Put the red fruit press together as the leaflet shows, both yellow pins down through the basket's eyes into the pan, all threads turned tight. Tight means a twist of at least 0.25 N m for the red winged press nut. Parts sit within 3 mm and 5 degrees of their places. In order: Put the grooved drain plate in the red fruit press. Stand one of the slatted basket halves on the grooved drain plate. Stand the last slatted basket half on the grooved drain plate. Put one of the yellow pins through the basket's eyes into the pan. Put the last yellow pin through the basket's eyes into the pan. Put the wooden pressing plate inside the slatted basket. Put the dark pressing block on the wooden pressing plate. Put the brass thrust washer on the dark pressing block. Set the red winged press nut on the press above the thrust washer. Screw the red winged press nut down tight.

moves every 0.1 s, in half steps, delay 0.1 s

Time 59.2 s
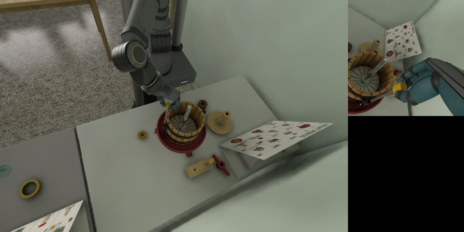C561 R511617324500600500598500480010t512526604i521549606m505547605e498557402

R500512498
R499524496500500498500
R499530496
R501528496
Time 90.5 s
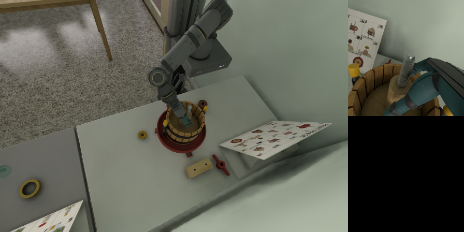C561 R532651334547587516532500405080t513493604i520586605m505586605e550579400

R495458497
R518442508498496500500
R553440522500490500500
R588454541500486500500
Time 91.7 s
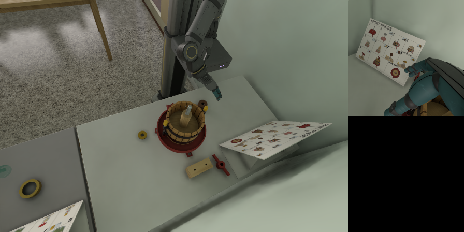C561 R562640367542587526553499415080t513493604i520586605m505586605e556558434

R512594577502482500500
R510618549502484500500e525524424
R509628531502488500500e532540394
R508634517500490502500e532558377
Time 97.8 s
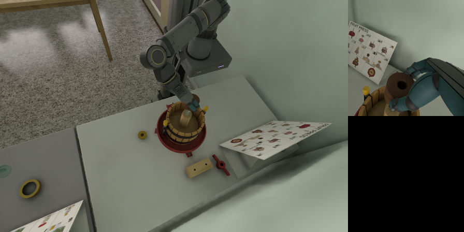C561 R532623334543587526551500414048t513509605i520569605m505569605e547577402

R502520501
R502528501
R500530500
R500530500
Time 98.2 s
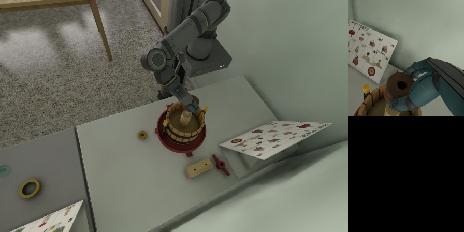C561 R533627334543587525551500414048t513509605i520569605m505569605e547578402

R500532500e506510490
R500540500
R500548500
R500548498
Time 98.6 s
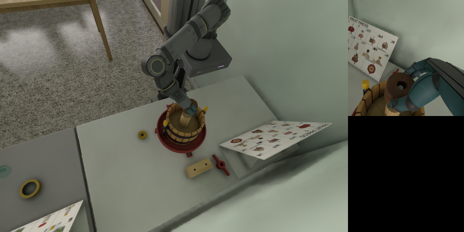C561 R532634334543587526551500414048t513509605i520569605m505569605e548580400

R502544500
R500536500
R500528500
R500518500
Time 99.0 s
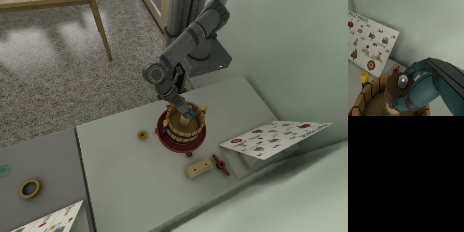C561 R533641334543587525551500414048t513509605i520569605m505569605e548581399

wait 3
Rt500511499i499494500m500495499
Rt499500500i499500500m500499500
Rt500499500i500501500m500501500
Rt500499500i500502500m500502500
Rt500499500i500502500m500502500
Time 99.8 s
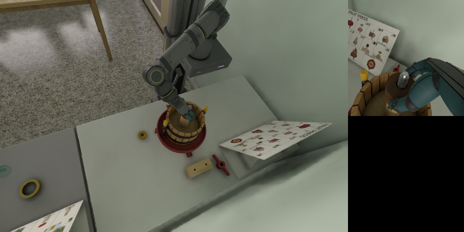C561 R533642334543587525551500414053t514506605i520572605m505571605e548582399

Rt500498500i500503500m500503500
Rt500492500i500508500m500508500
Rt499491500i500509500m500509500
hold
hold
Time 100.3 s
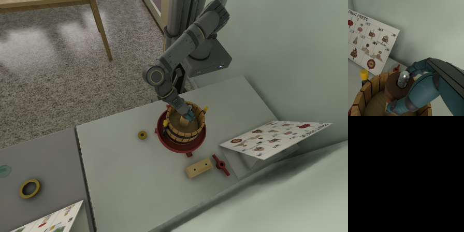C561 R533642334543587526551500414069t513499605i520580606m505579605e548582399

hold
Rm500501500
R497488497
R490470494
R467456489499502502500
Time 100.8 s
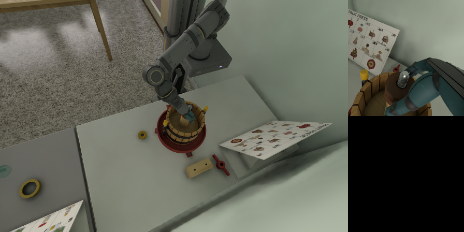C561 R532642334543587526551500414072t513497605i520581605m505581605e548582399

R435450487496506507500
R405466488493510514500
R385488491490512519500
R379516494489514523500
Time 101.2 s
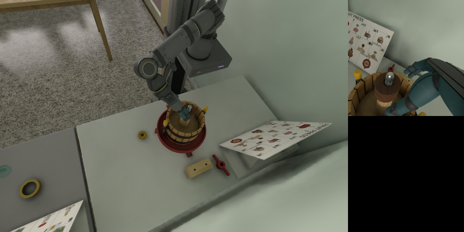C561 R520634332539589522548501412072t513497605i520581605m505582605e540584398

R377534494487514524500e451538491
R384550495488514526500
R390566496488514526500
R404582496490514525500
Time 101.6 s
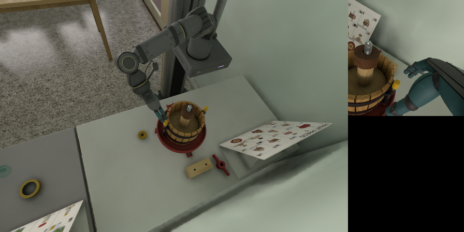C561 R499641331527595513540501409072t513497605i520581605m505582605e532591397

R419600499489514523500
R440612498491512521500
R458622498491512521500
R475628498492510518500e508536482
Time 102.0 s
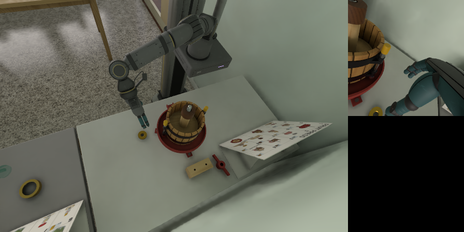C561 R485658330515599505533500406072t513497605i520581605m505582605e528597396

R489632498492510516500
R498630500493508514500
R502626501495508514500
R504610501495506512500
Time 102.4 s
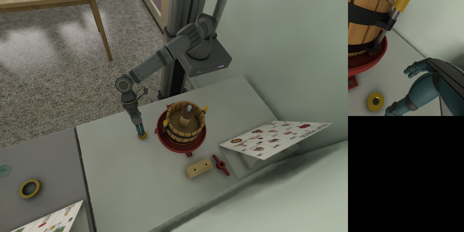C561 R482678330507600501528499404072t513497605i520581605m505582605e529602393

R504586501496504509500
R502554500498504507500
R502526500
hold
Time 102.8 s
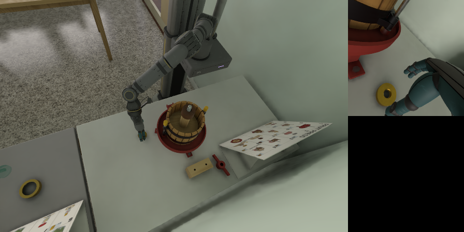C561 R482695330501600498525498403072t513497605i520581605m505582605e528609392

hold
hold
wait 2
R500512500t500504500i500496500m500495500
R500524500
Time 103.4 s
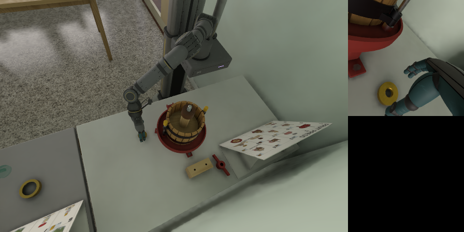C561 R482696330500600498525498403072t513497605i520581605m505582605e529609392

R500538502t500504500i500496500m500495500
R502544501t500504500i500496500m500495500
R502542501t500504500i500496500m500495500e497532497
R502536500t500504500i500496500m500495500
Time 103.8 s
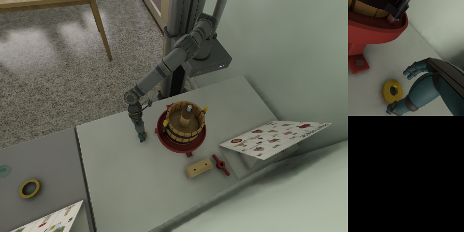C561 R482701330500600498525498403062t513501605i520577605m505576605e527612392

R502522500t500504500i500496500m500495500
Rt500504500i500496500m500495500
Ri500496500m500495500
R500504500t500504500i500496500m500495500
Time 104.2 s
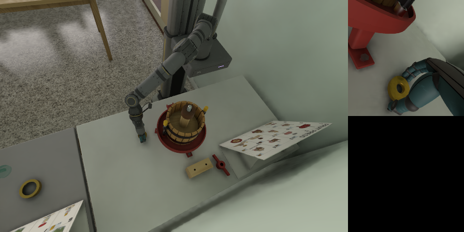C561 R482706330500600498525498403053t513505605i520571605m505569605e527616391

Rt500504500i500495500m500495500
Ri500495500m500495500
Rt500505500i500495500m501500500
Ri500495500m500501500
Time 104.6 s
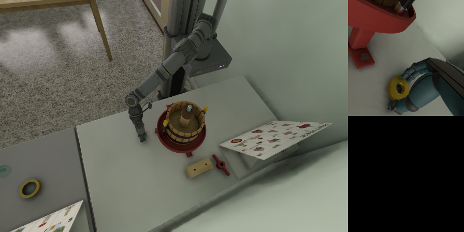C561 R482706330500600499525499403047t513505605i520565605m505564605e527616391

Ri500495500m500502500
Rt499505500i501500500
Rt499502500i500499500m500499500
R501500498t500507500i500497499m500497499
R501482498498498499500t500512500i499494499m500494499
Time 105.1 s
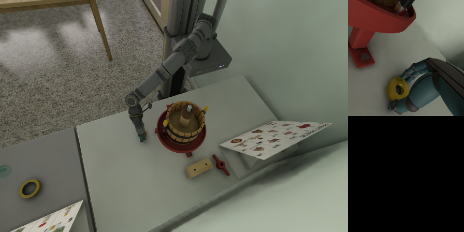C561 R482706330500600499525499403045t513506605i520562606m506564605e527616391

R502458500t500516499i499493499m500494499
R500420500498498500500i499492499
R500390500500498500500t501514498i499490498m500494498
R500370500500496500500i499489498
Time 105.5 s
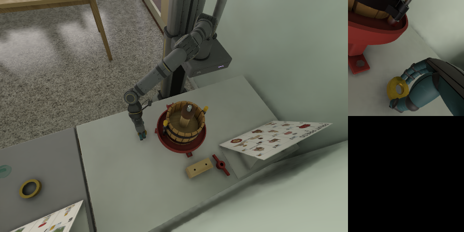C561 R482695330500600497526497403041t513509605i520563606m506562605e529608392

R504364499e527428510
R509364502502496500500t501515499
R516364500502496500500
R528366504502496500500
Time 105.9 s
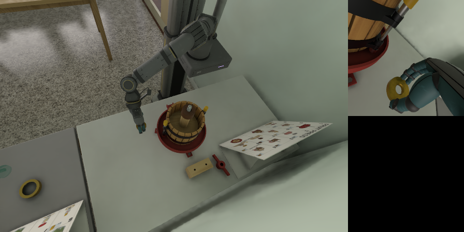C561 R483674330501600498528498404041t512508604i520561605m506561604e533598393

R538370503500496500500
R555376505500496500500
R567382505500494500500e557432534
R582390507502494500500t502515498i499491498m499495499e565436538
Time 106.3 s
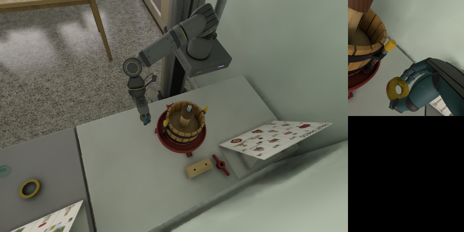C561 R492649331500600497530497405041t512508605i520561605m506561604e542582399

R592400507502494500500
R603410508502494500500
R609418509500494500500
R615424509500494500500
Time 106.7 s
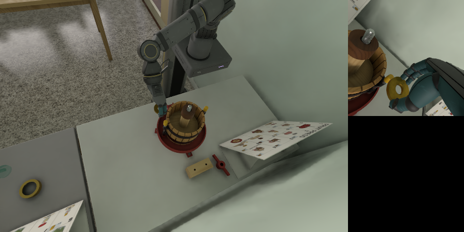C561 R508633332500600498534498406041t513508604i520562605m505561604e553571408

R615430509500494500500
R613446510502494500500
R603466508501494498500e531472554
R573500505
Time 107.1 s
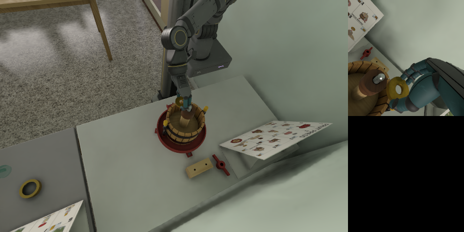C561 R528623334500600498537498407041t513508604i520562605m505561604e561563421

R540524503
R512528499
R502516500500498500500
hold
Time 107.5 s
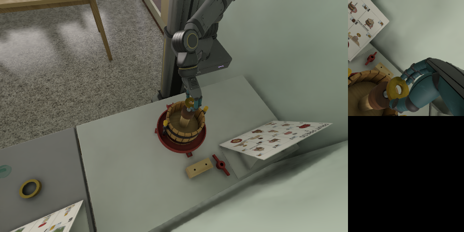C561 R533626334501600498538498407041t513508604i520562605m505561604e562563422

hold
hold
R499508496502500501500
R501518494
R501528494
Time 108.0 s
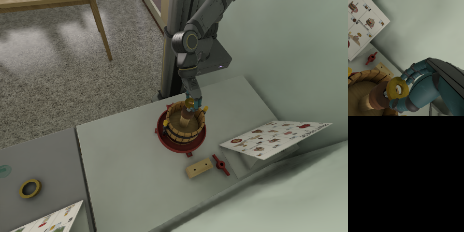C561 R533627334501600498538498408041t513508604i520562605m505561604e563564421

R501530496
R500530498
R500528500
R500528500
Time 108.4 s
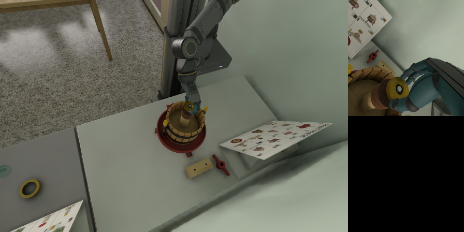C561 R533633334500600499538499408041t513508604i520562605m505561604e563565419

R500526500
hold
R500508498
hold
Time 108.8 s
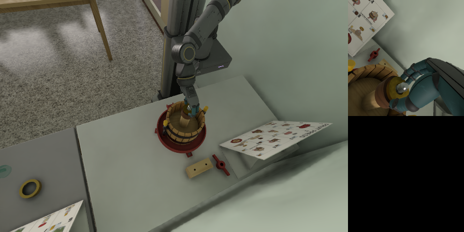C561 R533637334500600499538499408041t513508604i520562605m505561604e563565418

R500500500
hold
Rt501511499i499493498m500497499
Rt500504500i500497500m500499500
Rt500499500i500501500m500501500
Rt500499500i500501500m500501500
Rt500498500i500502500m500502500
Rt500498500i500502500m500503500
Rt500495500i500507500m500507500
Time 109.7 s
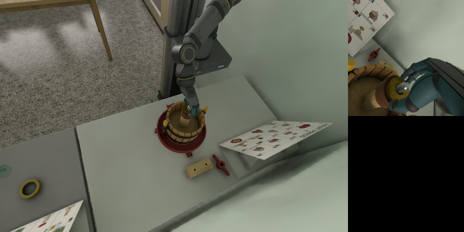C561 R533637334500600499538499408045t513506604i521564605m505563605e563565418

Rt500491500i500514500m500513501
Rt500494500m500512501
Rt500499500
hold
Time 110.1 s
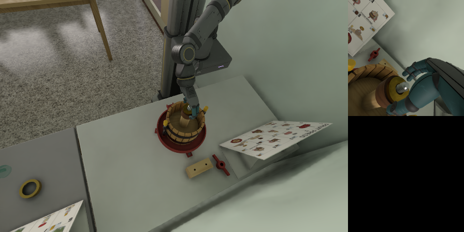C561 R533637334500600499538499408065t513498604i521577606m505576606e563565418

hold
R500496498
R501478498t500501500
R507460494500504500500
R533460474499514494500
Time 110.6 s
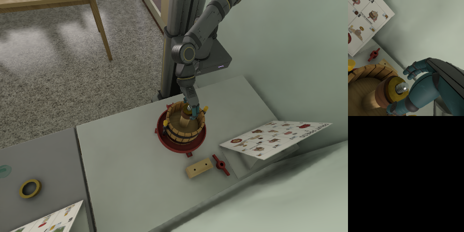C561 R533635333500600499538499408065t513501604i521578606m505577606e563565419

R561478453500524490500
R583510433501532485500
R591536425500536484500e549530464
R595554424500538484500
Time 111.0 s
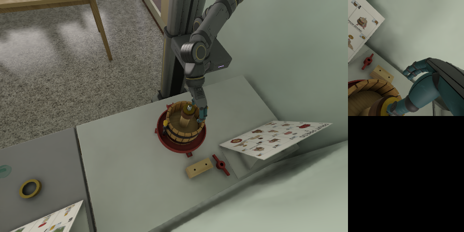C561 R543632325506600499524497403064t513501604i521578606m505577606e568567416

R595560424500538484500
R595562424500538484500
R591566425498538482500
R590574429498538482500
